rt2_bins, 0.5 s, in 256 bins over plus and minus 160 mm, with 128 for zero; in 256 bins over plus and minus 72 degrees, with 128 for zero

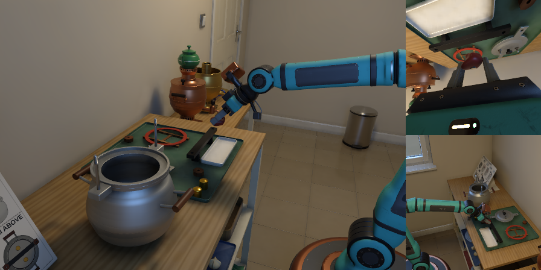R 637 -97 158, 66 -9 -74, 12 99 -2, 42. Camera 414 994 601, 22 -88 -42, -97 -26 4

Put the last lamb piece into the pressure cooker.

0 146 200 185 127 147 134 163
